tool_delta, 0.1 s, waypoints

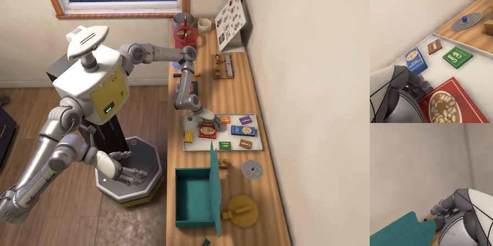R -176 862 393, 71 62 34, 52 -14 -84, 104, tips 9 -10 133, 25 112 135, 7 113 135, -11 113 131. L 141 1315 841, 1 100 -6, -99 2 12, 101, tips 9 8 133, 26 -109 135, 7 -110 135, -11 -117 129. Base. Camera 2194, 0 83 55, 100 0 0

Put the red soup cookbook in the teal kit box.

R500500501500500500500 L501500490500501500485t501491502i499505502m500505501r500500500 B500500499
